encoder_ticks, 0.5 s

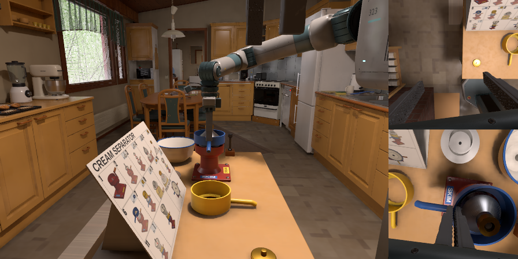R joints 70 52 -87 107 -106 82 -116, 560 -301 176, 0 0 -100, -14 -99 0, 4. L joints 105 54 -84 107 -76 105 -125, 554 320 494, 0 0 -100, 0 -100 0, 128. Torso joints 813. Base. Camera 674 667 449, -5 -97 -24, -100 6 -1
2848,2642,1061,3270,845,2978,731,4,3238,2663,1098,3265,1180,3240,627,128,813,0,0,2048

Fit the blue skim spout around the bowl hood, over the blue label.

2847,2634,1060,3255,855,2982,724,0,3237,2664,1098,3265,1180,3240,627,128,813,0,0,2048
